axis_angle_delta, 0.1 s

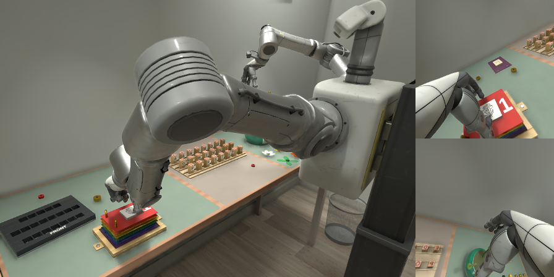R 602 -303 318, 0 0 -100, 87 -49 0, 104, tips 9 -10 133, 25 112 135, 7 113 135, -11 113 131. L 450 465 87, 0 -19 -98, -100 4 -1, 29, tips 14 -18 123, 17 -80 124, 7 -47 72, -11 -45 64. Base. Camera -161 834 569, 62 -70 -36, -73 -68 5

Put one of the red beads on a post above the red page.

right position: 0.0 -0.1 0.0; rotation: 1.00 0.05 -0.01 0.1
left position: 2.7 1.1 1.5; rotation: -0.01 0.02 1.00 3.0; gripper: 3.0; thumb: 0.0 -0.1 -0.1; index: 0.0 -0.3 -0.1; middle: 0.0 0.0 0.7; ring: 0.0 0.1 0.6
base: 0.0 0.0 0.0
